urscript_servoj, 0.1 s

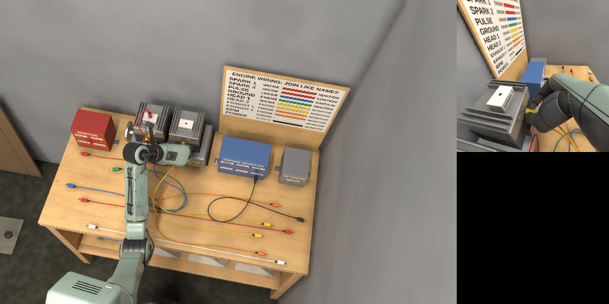R joints -18 32 96 -41 -99 102, 754 71 195, 61 11 -78, 6 -99 -9, 0, tips 21 44 147, 22 70 149, 8 54 75, -14 52 67. Torso joints 588. Base. Camera 36 -247 1746, 43 8 -90, 30 -95 6
servoj([-0.3194, 0.5519, 1.6728, -0.7205, -1.7194, 1.7886])
rq_move(255)
set_thumb([0.021, 0.044, 0.147])
set_index([0.022, 0.070, 0.149])
set_middle([0.008, 0.054, 0.075])
set_ring([-0.014, 0.052, 0.067])
set_torso([0.588])
set_base([0.000, 0.000, 0.0000])

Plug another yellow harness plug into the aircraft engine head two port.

servoj([-0.3177, 0.5601, 1.6441, -0.7184, -1.6950, 1.8065])
set_thumb([0.025, 0.074, 0.133])
set_index([0.028, 0.038, 0.134])
set_middle([0.008, 0.055, 0.075])
